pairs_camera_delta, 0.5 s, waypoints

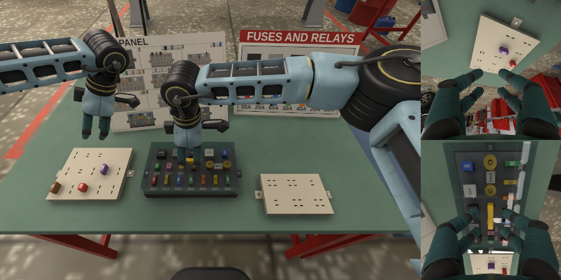R -50 38 514, 0 62 79, 0 79 -62, 36, tips 19 -26 131, 19 26 131, -19 26 131, -19 -26 131. L -313 -27 510, -47 67 57, 35 73 -58, 25, tips 19 20 131, 19 -21 131, -19 -21 131, -19 20 131. Base. Head 0 52. Camera 543, 0 -62 -78

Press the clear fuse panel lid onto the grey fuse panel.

R: position x=+145 y=+5 z=-65 rotation rx=-0.2 ry=+0.1 rz=-0.1 grip=+1 thumb thumb_x=+0 thumb_y=+0 thumb_z=+0 index index_x=+0 index_y=+0 index_z=+0 middle middle_x=+0 middle_y=+1 middle_z=+0 ring ring_x=+0 ring_y=+0 ring_z=+0 | L: position x=+1 y=+0 z=+0 rotation rx=+0.0 ry=+0.0 rz=+0.0 grip=-1 thumb thumb_x=+0 thumb_y=+0 thumb_z=+0 index index_x=+0 index_y=+1 index_z=+0 middle middle_x=+0 middle_y=+0 middle_z=+0 ring ring_x=+0 ring_y=+0 ring_z=+0 | base forward=+0 left=+0 turn_left=+0.0
